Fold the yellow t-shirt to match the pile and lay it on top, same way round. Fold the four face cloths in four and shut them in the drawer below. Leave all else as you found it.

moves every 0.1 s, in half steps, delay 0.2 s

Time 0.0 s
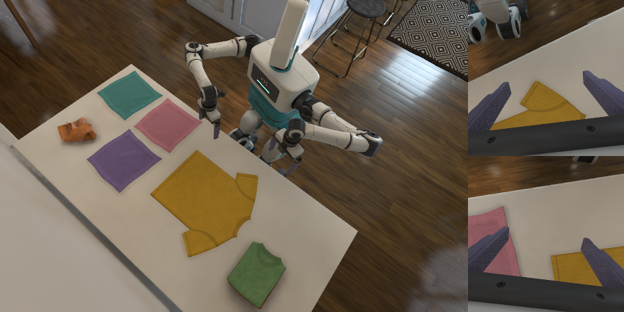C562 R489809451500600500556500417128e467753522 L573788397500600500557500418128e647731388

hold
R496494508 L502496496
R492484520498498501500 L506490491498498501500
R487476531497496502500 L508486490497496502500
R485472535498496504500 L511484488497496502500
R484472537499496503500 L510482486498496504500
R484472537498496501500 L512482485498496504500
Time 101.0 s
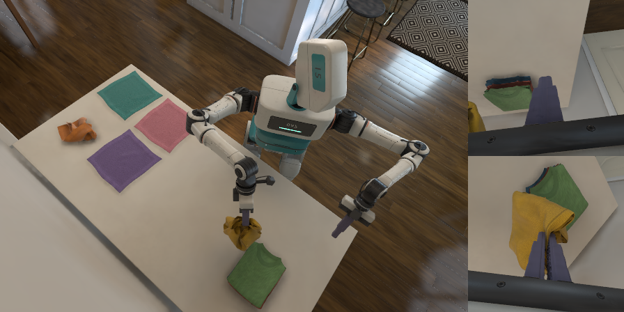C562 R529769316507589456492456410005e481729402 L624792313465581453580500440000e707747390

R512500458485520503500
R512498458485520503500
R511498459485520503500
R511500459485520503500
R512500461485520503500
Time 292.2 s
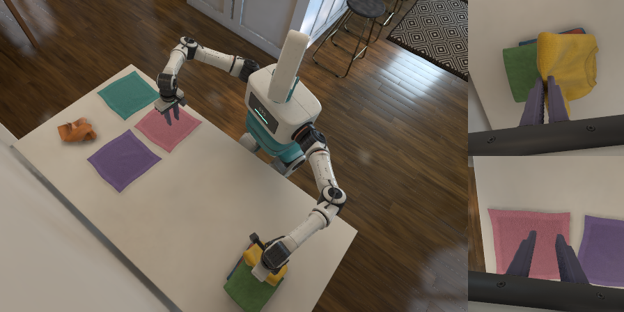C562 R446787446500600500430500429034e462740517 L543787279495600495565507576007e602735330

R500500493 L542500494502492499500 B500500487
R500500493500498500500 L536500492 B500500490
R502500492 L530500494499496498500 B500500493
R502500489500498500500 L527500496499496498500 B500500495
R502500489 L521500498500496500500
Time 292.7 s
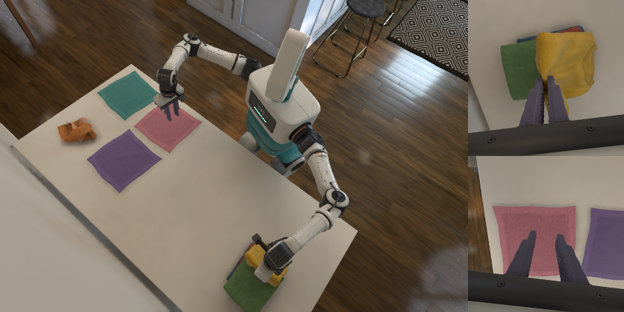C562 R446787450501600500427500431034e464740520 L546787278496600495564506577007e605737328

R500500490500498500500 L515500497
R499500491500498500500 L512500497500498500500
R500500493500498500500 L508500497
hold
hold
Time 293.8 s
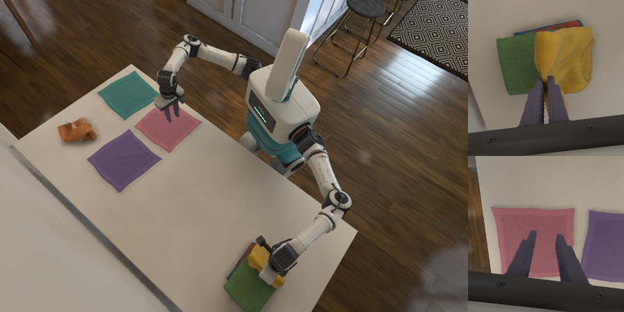C562 R446787448501600500429500430034e464740518 L548789276496600495563507578007e606738328

L486518483497502502500
L487518485
L486516483497502502500
L484518484
L487518485498502501500
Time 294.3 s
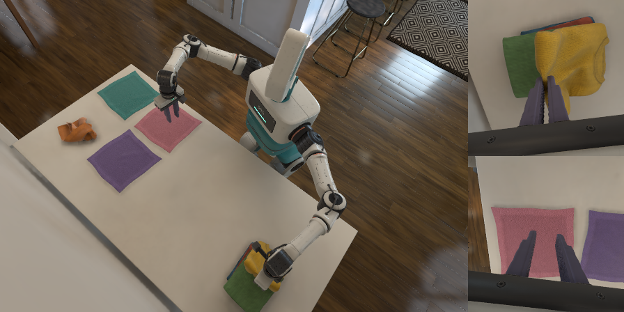C562 R446787448501600500429500430034e464740518 L543794271494600493564509576007e602739327

L487520485498502501500
L487520485497500502500
L487522485
L485522486497500502500
L487524487
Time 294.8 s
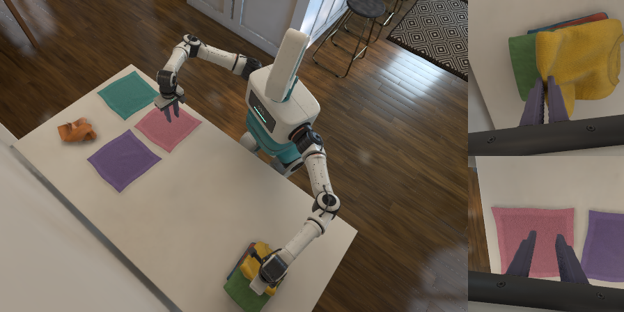C562 R446787448501600500429500430034e464740518 L540800267493599491565511576007e597741327

L488522486
L488522486498500501500
L488522486498500504500
L489522488498500504500
L489520488497500502500
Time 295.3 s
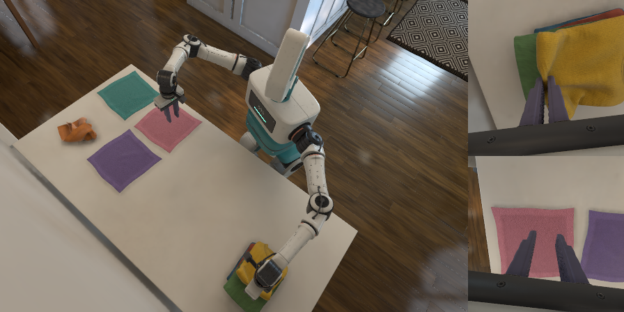C562 R446787448501600500429500430034e464740518 L536806264491599490564514575007e593744327

L490518490497500502500
L492518491497500502500
L494516492497500502500
L494516492497500502500
L494518492497500502500
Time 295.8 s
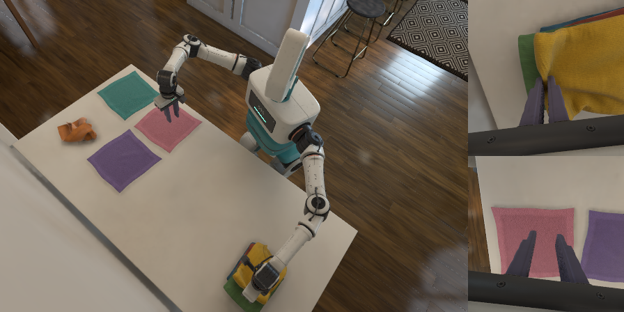C562 R446787448501600500429500430034e464740518 L534811261489599488564516575007e591746326

L492518491
L493514493497500502500
L495508496
hold
hold
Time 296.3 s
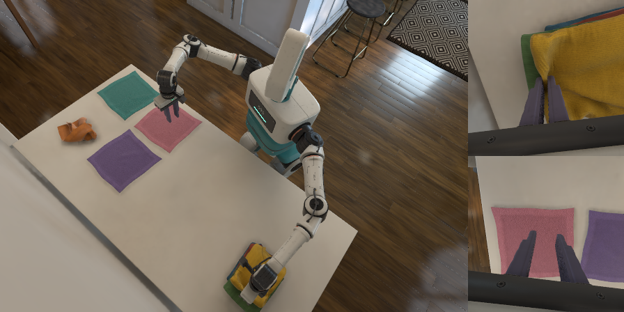C562 R446787448501600500429500430034e464740518 L533815260488598485564519575007e591748326

hold
L498500497503500501509
L496500493503502501519
L492500491498502501500
L492500491497500502521
L493498493497500502500
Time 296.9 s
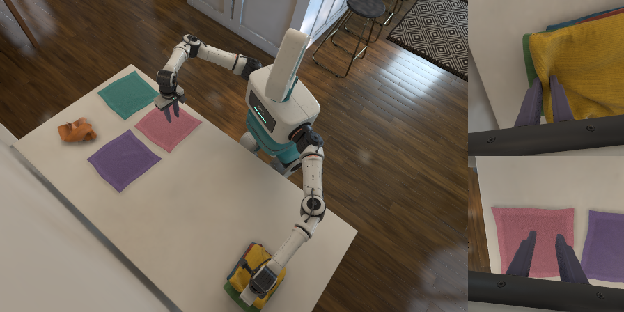C562 R446787448501600500429500430034e464740518 L532815258487598486564519574026e588748326

L494498492497500502506
L493496490495500503500
L492496491495500503500
L490494490496500505500
L489494488495500506500
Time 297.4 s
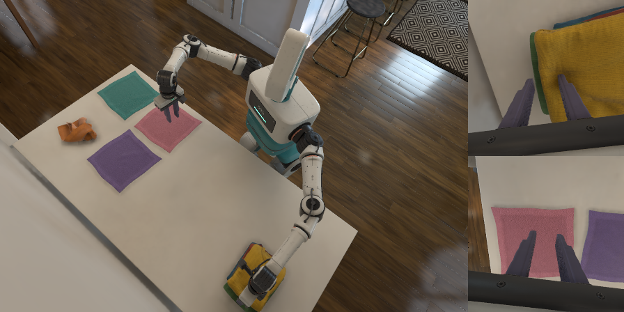C562 R446787448501600500429500430034e464740518 L530814256485597482564524573042e588748326

L489494488493500507500
L491494487492500506500
L490494485492500506500
L490494485495500506500
L491490487495500506500
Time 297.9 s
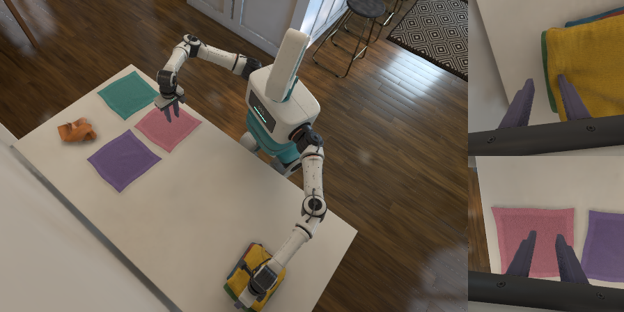C562 R446787448501600500429500430034e464740518 L527812253479595476562532572042e589748326

L492486491493500504500
L496474493493500504500
L499462498496500505500
L503452505
L507450510
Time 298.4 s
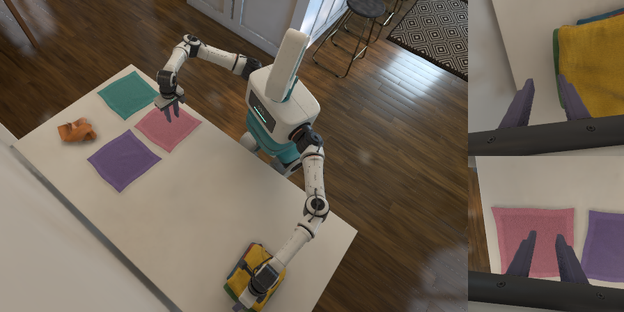C562 R446787448501600500429500430034e464740518 L525806250474592471560538570042e592747326

L506468505
L501490502
hold
hold
L500500500494512495540
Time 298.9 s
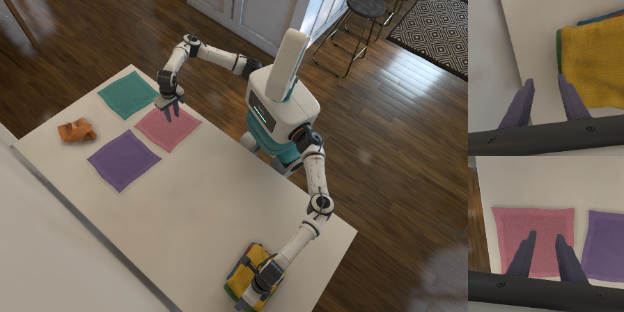C562 R446787448501600500429500430034e464740518 L526799251474592471560539570042e594744326

L499502498489524491540e507492503
L498502497488528489540
L498500497488530489535
L498502497488530489500
L501502497487528492500
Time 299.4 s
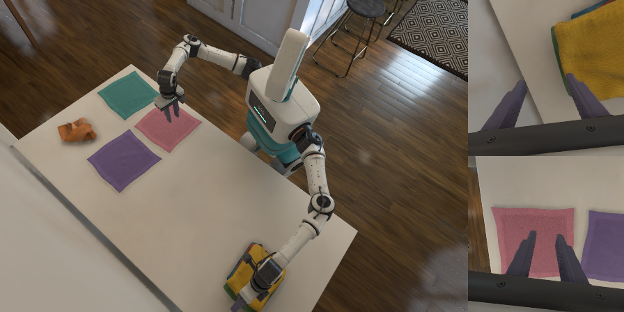C562 R446787448501600500429500430034e464740518 L526800251475592468576539552082e595743327

L499502498487528492500
L499500496488530489500
L498500497488530489500
L499502498488528489500
L499502498488528489500
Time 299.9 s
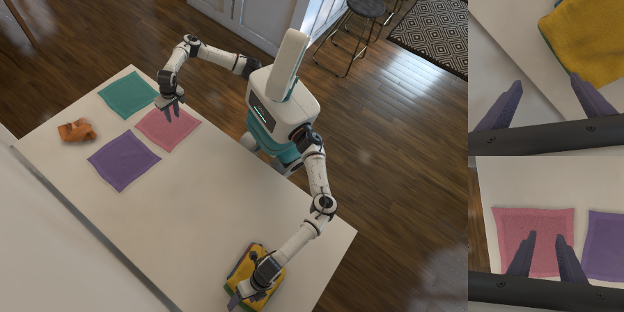C562 R446787448501600500429500430034e464740518 L525800250474590464590535524085e597744326

L498502497489528491500
L499502496489528491500
L499502498486530490500
L497500499486530490500
L499500498488528489500
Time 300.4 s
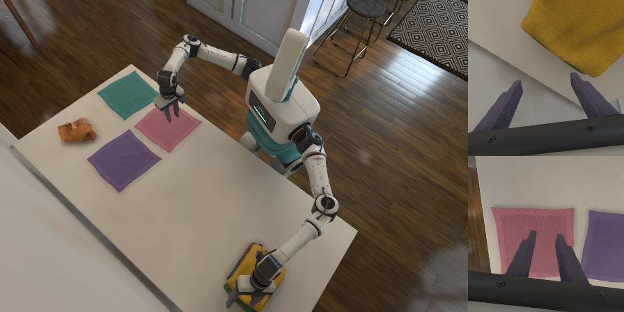C562 R446787448501600500429500430034e464740518 L525800250472588460596526490085e600745326

L499502496489528491500
L499502496489530491500
L499502498488530489500
L497502499488528489500
L498502497488528489500
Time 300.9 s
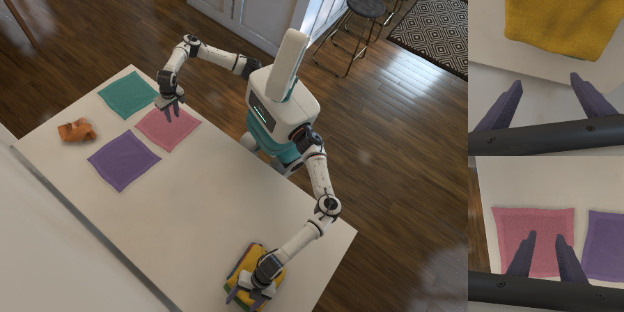C562 R446787448501600500429500430034e464740518 L525801249470586459591514461085e602746326

L499502496486528490500
L498504497487528492500
L498510497489526491500
L496518493494516495500
L494526492499506498500
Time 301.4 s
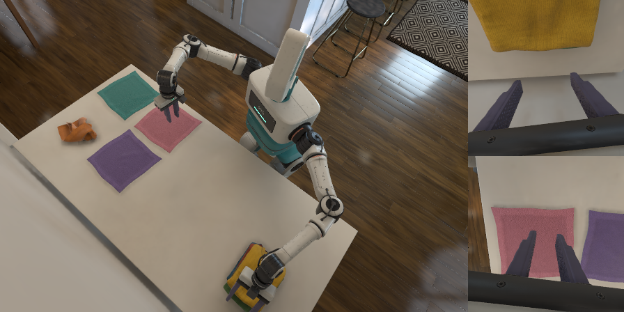C562 R446787448501600500429500430034e464740518 L524802248467584457580501440085e604747326

L493532493502500499500
L493536493
L493536490502500499500e481506501
L496534491e480502499
L497530495e486506497
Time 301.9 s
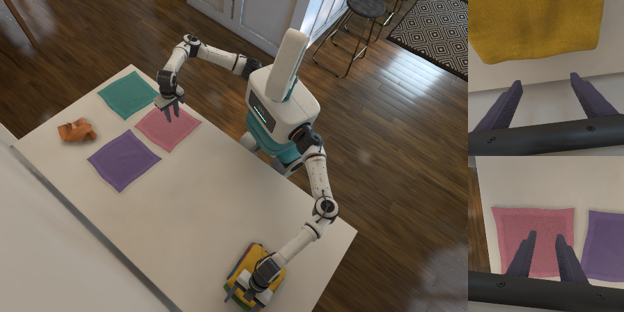C562 R446787448501600500429500430034e464740518 L522811246467585458578500438085e599749325

L499526498502500499500
L499524498
L498522501
L500522500502500499500
L502522499
